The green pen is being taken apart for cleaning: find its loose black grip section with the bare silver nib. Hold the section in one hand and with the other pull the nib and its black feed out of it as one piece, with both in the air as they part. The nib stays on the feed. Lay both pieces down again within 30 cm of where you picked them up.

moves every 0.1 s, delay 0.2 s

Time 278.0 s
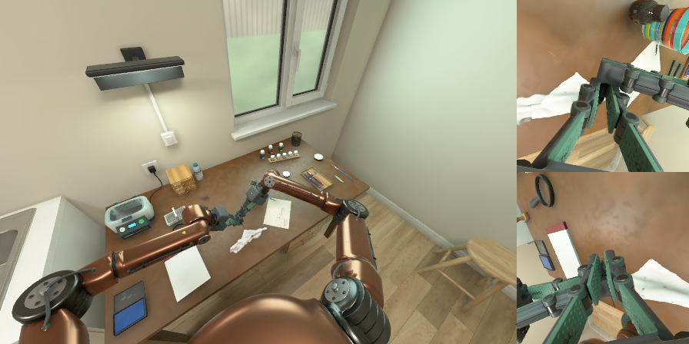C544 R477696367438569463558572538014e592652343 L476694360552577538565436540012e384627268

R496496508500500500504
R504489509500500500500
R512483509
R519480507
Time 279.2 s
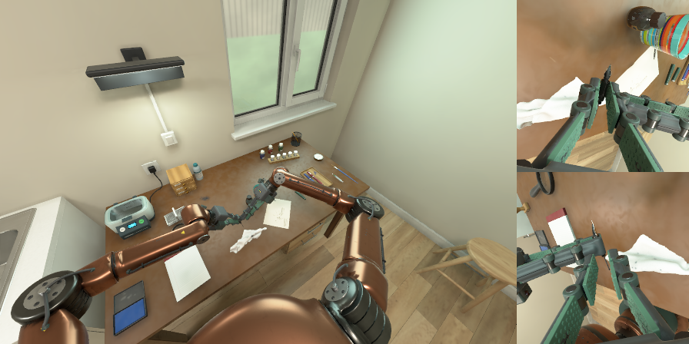C544 R488689361439570462558572538018e605645339 L475694361551577539565436540012e384627268

R487513494
R490509496
R494506498
R496503499
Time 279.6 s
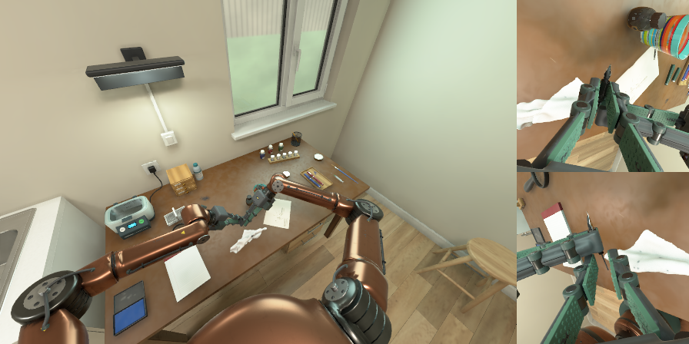C544 R484695358439569461558572538018e602649339 L475694361551577539565436540012e384627268

hold
hold
hold
R500499500500500500482
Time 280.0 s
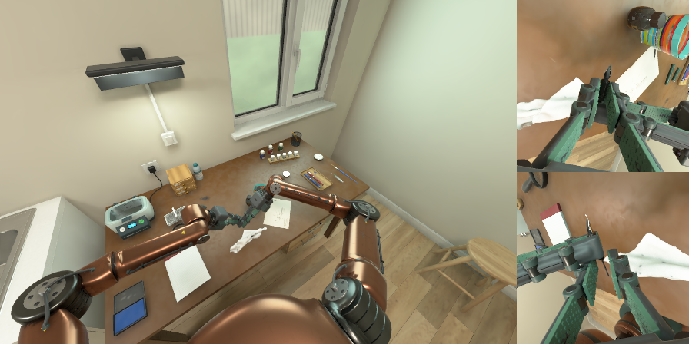C544 R483696357439569461558572538018e601650339 L475694361551577539565436540012e384627268

R500500500
hold
hold
hold
hold
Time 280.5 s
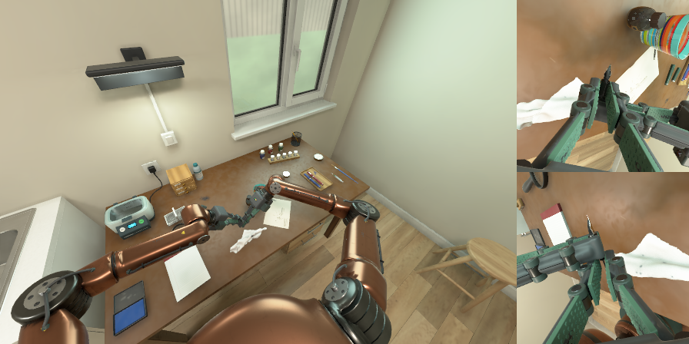C544 R482696357439569461558572538008e601650339 L475694361551577539565436540012e384627268

hold
hold
hold
hold
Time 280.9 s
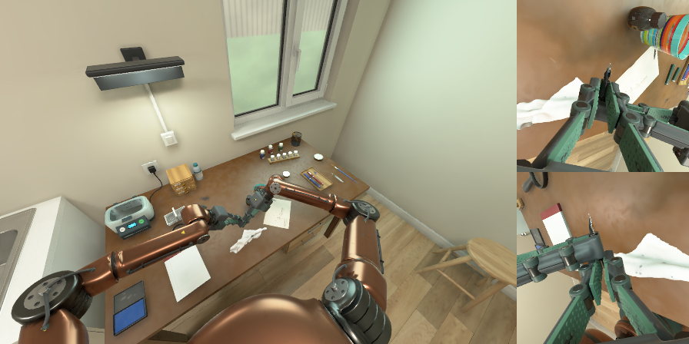C544 R483696357439569461558572538005e601650339 L475694361551577539565436540012e384627268

L500499499500500500510
L500499499500500500505
hold
hold
hold
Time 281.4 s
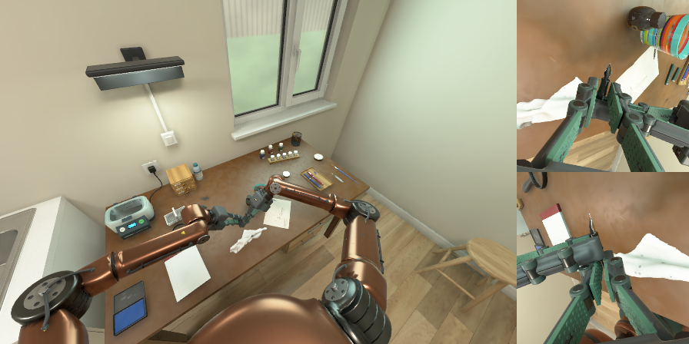C544 R483696358439569461558572537005e601650339 L475694361551577539565436540017e384627268

hold
L500500501
L499501502
L499501504
L499501504
L499501504
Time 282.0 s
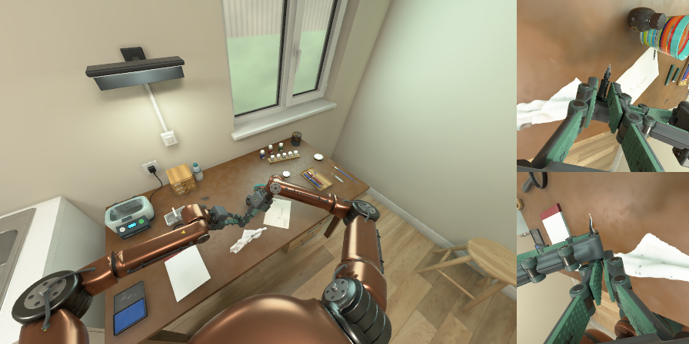C544 R483696358439569461558572538005e601650339 L475694362551577539565436540017e384627268

hold
hold
hold
L500500499500500500483
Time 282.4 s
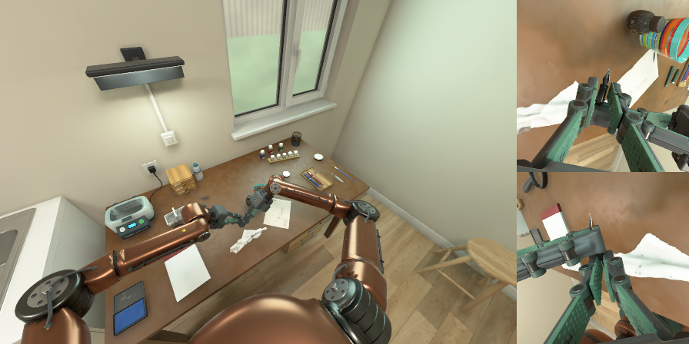C544 R483696358439569461558572538005e601650339 L475695363551577539565436540017e385627269

hold
hold
hold
hold
hold
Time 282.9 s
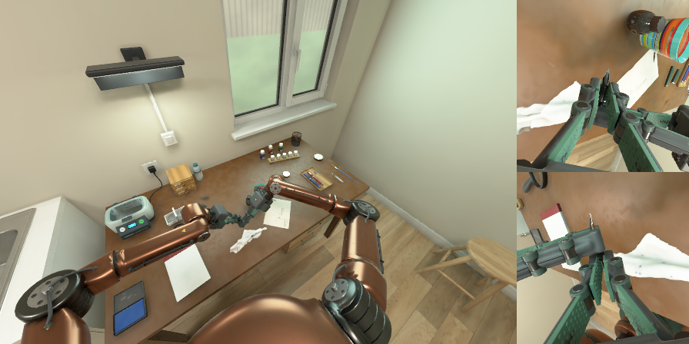C544 R483696357439569461558572538005e601650339 L475695363551577539565436540011e385627269

hold
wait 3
R500499500500500500510
hold
hold
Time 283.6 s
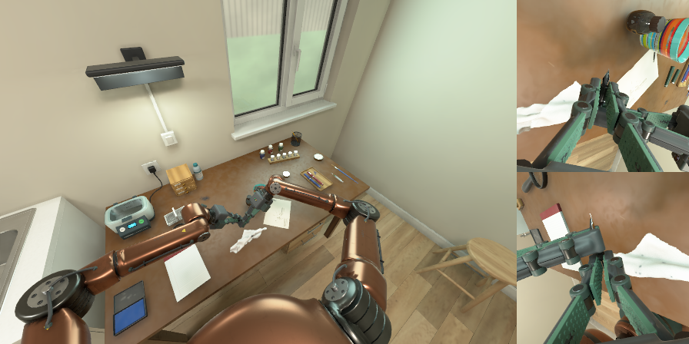C544 R483696357439569461558572538007e601650339 L475695363551577539565436540010e385627269

hold
R500500499
R501500498
R503500494
R507500489
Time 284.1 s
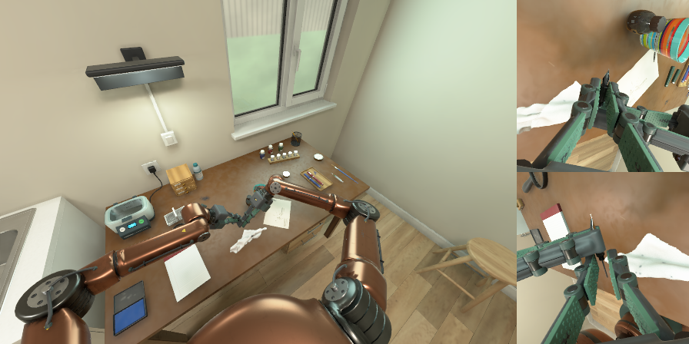C544 R483696357439569461558572538016e601650339 L475695363551577539565436540010e385627269

R511500483 L500499500
R513500479
R511499482
R506499489
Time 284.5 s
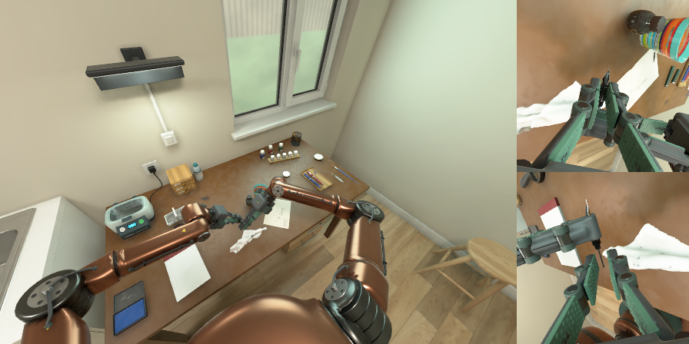C544 R486696352439569461558572538016e606648337 L475695363552577539565436540010e385627269

hold
hold
R500500500
hold
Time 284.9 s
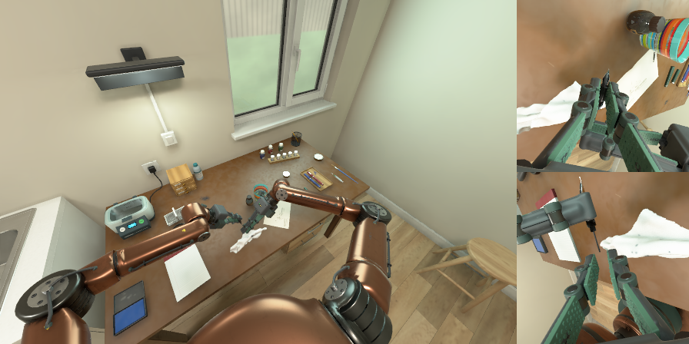C544 R488696350439569461558572538016e608647335 L475695363551577539565436540010e385627269

R499499499500500500484
R498498499
R498497498
R499498499
R499499500
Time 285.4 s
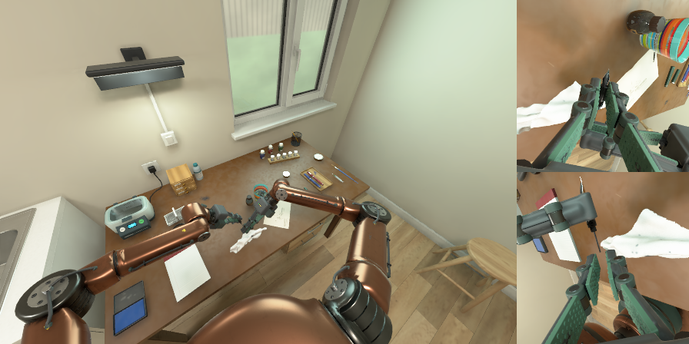C544 R487695350439569461558572537005e608647336 L475695363551577539565436540010e385627269

R499500502
R498500503
R497499504
R496498504
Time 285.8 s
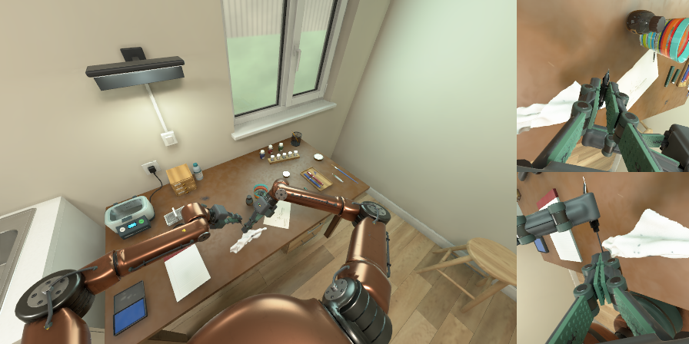C544 R487695350439569461558572537000e607647336 L475695363551577539565436540010e385627269

R495498505
R494498506
R494497507
hold
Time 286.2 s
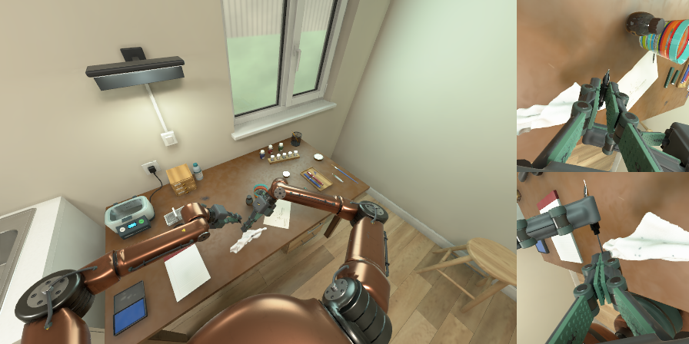C544 R486695351440569461558572537000e606648337 L474695363551577539565436540010e385627269

hold
R497498505
hold
hold
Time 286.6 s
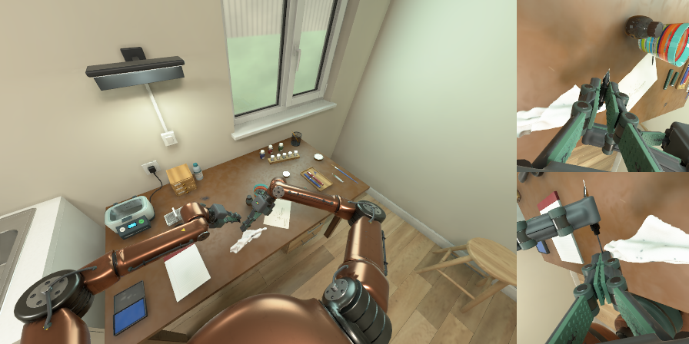C544 R485695351440569460558572537000e605648338 L473694364551577540565436540010e385627269

hold
R498496505
R497496506
R497496507
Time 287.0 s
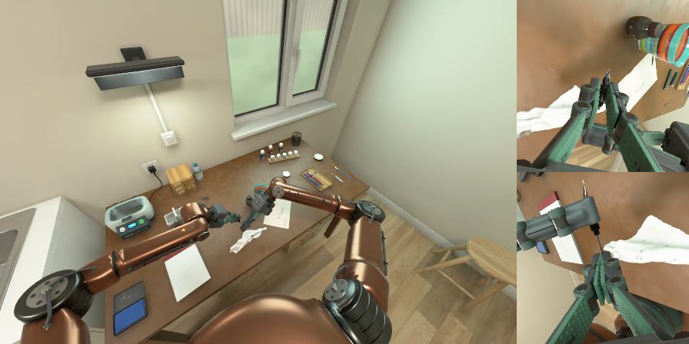C544 R485695352440569460559572537000e605648338 L473694364550577540565436540010e385627269

R496496508
hold
R496496507
hold
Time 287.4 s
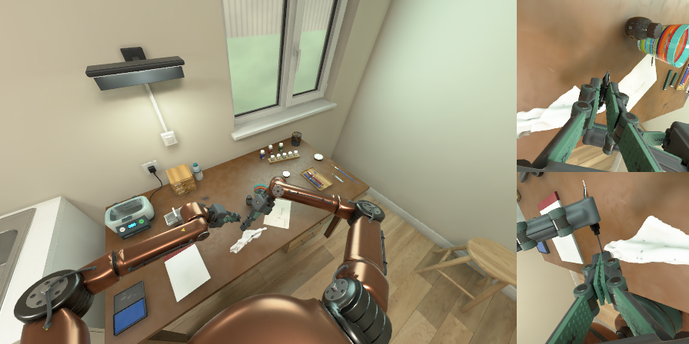C544 R485695352440569459559572537000e604648338 L473694364550576540565436540010e385627269

hold
R496497507
R496497508
hold
R496497508
hold
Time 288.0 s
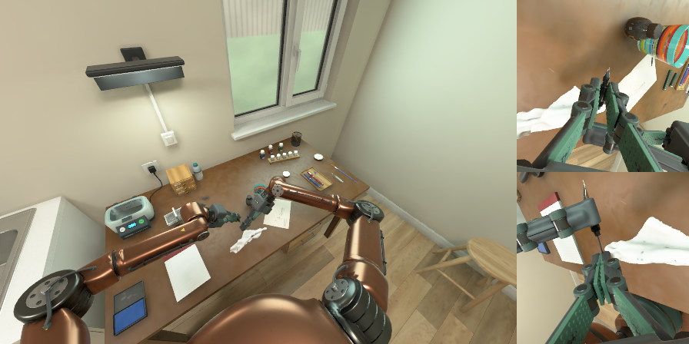C544 R484695353440569459559572537000e604649338 L473694364550576540565436540010e385627269

hold
hold
hold
hold
R497498506
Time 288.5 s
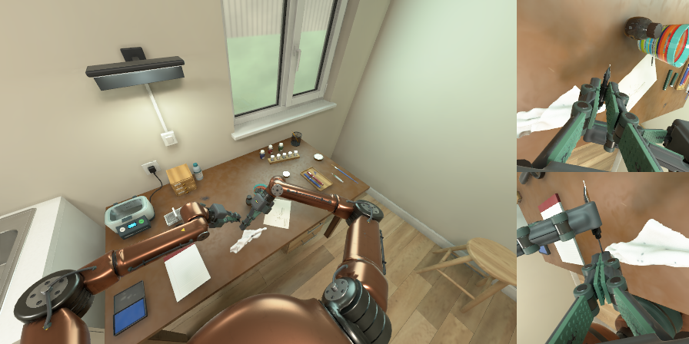C544 R484695353440569460559572537000e603649338 L473694364550576540565436540010e385627269

R497498507
R496498508
hold
hold
hold
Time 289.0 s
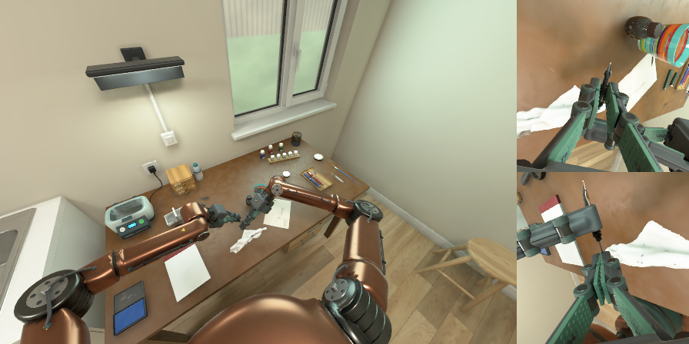C544 R484695354440569460558572537000e603649339 L473694364550576540565436540010e385627269

hold
hold
hold
R502499499
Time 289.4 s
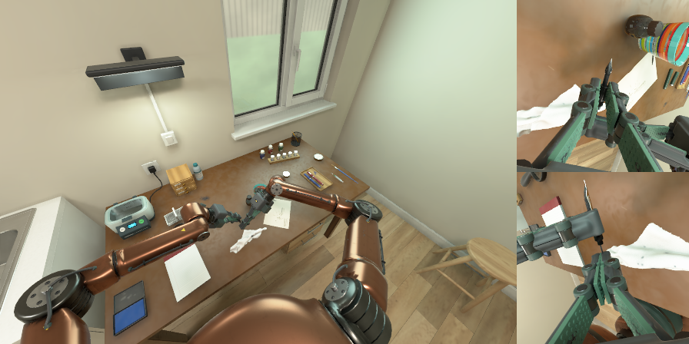C544 R484695354440569460558572537000e603649339 L474694364551576540565436540010e385627269

R507499495
R511495497
R514489502
R516482509
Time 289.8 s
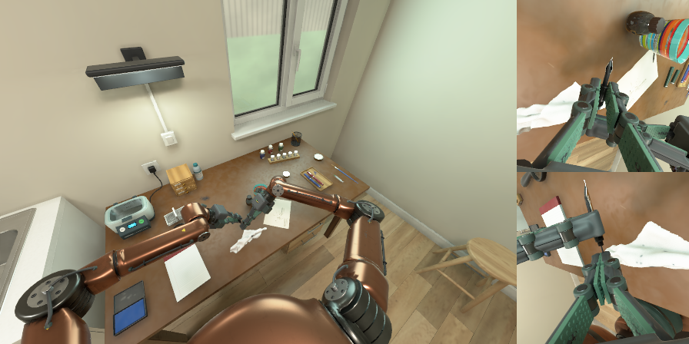C544 R486694353439569461558572537000e605648337 L475695363551577539565436540010e385627269

R516479516500500500516
R505483525
R491492532
R479499538
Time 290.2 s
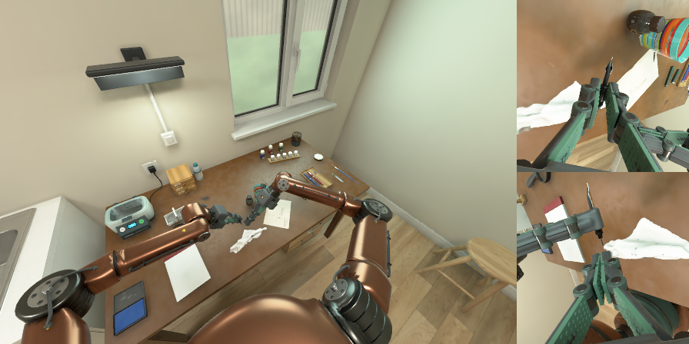C544 R490688359439569462558572538005e607644337 L475695363551577539565436540010e385627269

R475501540
R475503536
R476505528
R479511513
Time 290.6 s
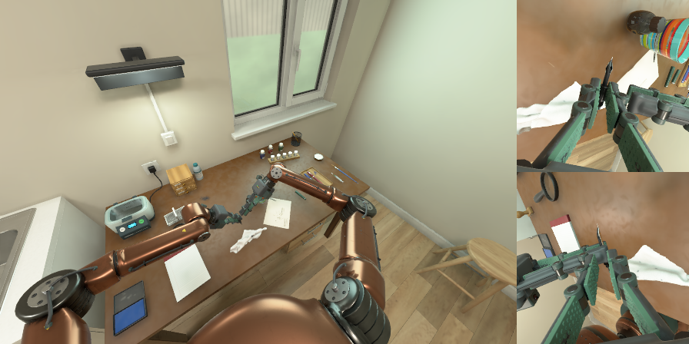C544 R483688373439569461558573537016e594648344 L475695363551577539565436540010e385627269

R482515500
R486516491
R490513489e499504499
R494509491
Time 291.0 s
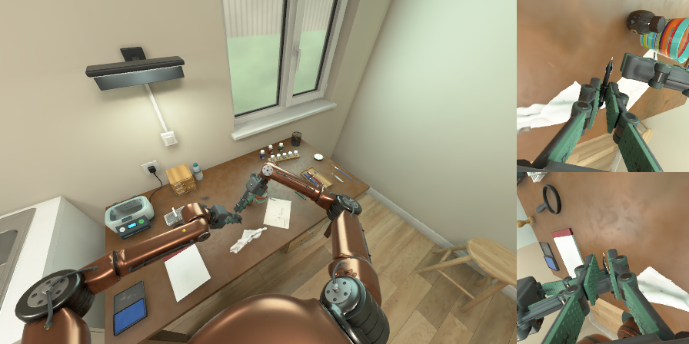C544 R476692375439569461558572538016e587651346 L475695363551577539565436540010e385627269

R497506493
hold
hold
hold
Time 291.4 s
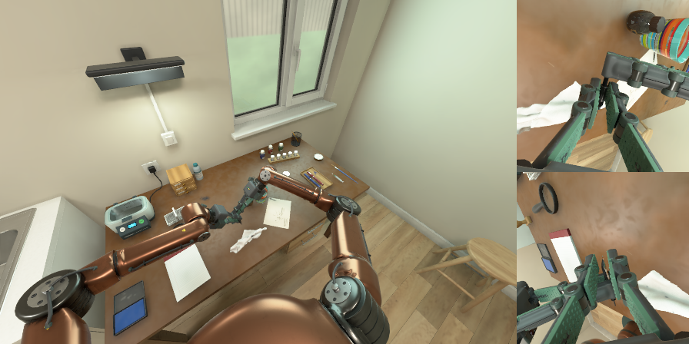C544 R474695372439569461558572537016e587652346 L475695363551577539565436540010e385627269

R500499500500500500493
R501498500
hold
hold
hold
